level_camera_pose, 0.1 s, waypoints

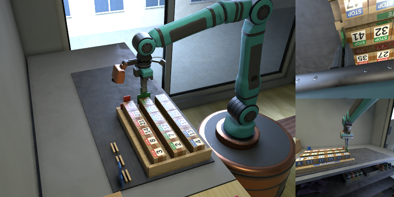R -17 719 1139, 0 100 0, 37 1 -93, 4. Camera 852, 0 56 83, 100 0 0
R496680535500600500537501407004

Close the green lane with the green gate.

R496681535500600500537501407000
